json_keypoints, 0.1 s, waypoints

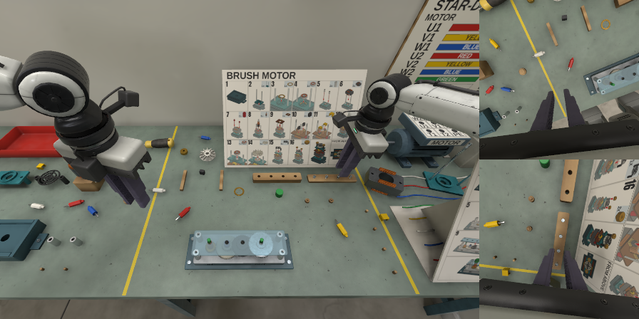R 544 -312 51, 1 0 -100, 100 0 1, 22. L 380 219 151, 0 0 -100, -25 -97 0, 22. Base. Head 0 48. Camera 149 0 534, 67 0 -74, 0 -100 0
{"right": {"points": [542.6, -311.3, 170.8, 522.5, -311.8, 50.6, 564.7, -311.9, 51.0]}, "left": {"points": [380.2, 218.9, 271.3, 374.4, 198.5, 151.3, 385.1, 239.5, 151.3]}, "base": [0.0, 0.0, 0.000], "head": [0.000, 0.839]}

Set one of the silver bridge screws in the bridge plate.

{"right": {"points": [541.9, -311.6, 150.3, 521.6, -312.1, 30.2, 563.8, -312.2, 30.5]}, "left": {"points": [381.6, 217.9, 271.2, 374.4, 198.4, 151.1, 385.2, 239.4, 151.3]}, "head": [-0.010, 0.834]}
